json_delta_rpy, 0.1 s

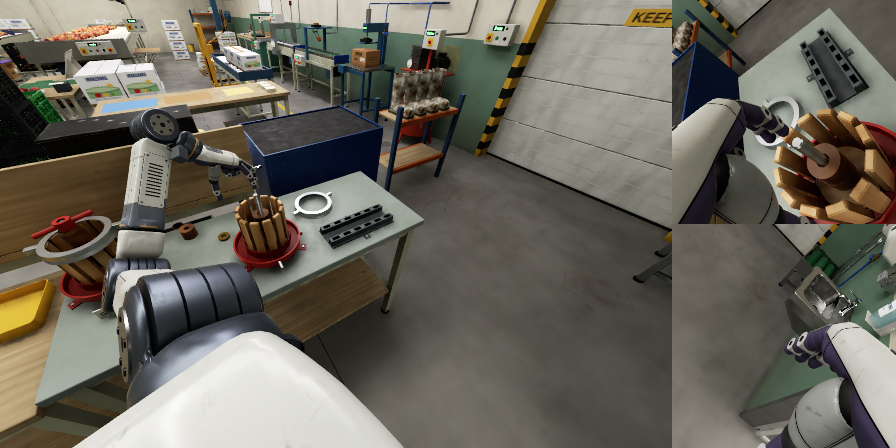R 490 -426 549, 0 0 -100, 100 0 0, 96, tips 15 -12 123, 21 106 124, 4 106 125, -13 107 122, -28 104 102. L 250 672 270, 5 -2 -100, -100 8 -5, 84, tips 15 2 124, 24 -96 126, 6 -98 125, -10 -40 66, -21 -39 60. Head 50 43. Camera 103 64 649, 48 56 -68, 76 -65 0

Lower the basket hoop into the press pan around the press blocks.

{"left": {"position": {"x": 22.3, "y": -1.0, "z": 1.4}, "rotation": {"roll": 0.3, "pitch": -0.2, "yaw": 4.2}, "grip": 0.68, "thumb": {"thumb_x": 0.1, "thumb_y": -6.4, "thumb_z": 0.4}, "index": {"index_x": -0.1, "index_y": 5.1, "index_z": -0.3}, "middle": {"middle_x": 0.0, "middle_y": 6.0, "middle_z": 0.0}}}
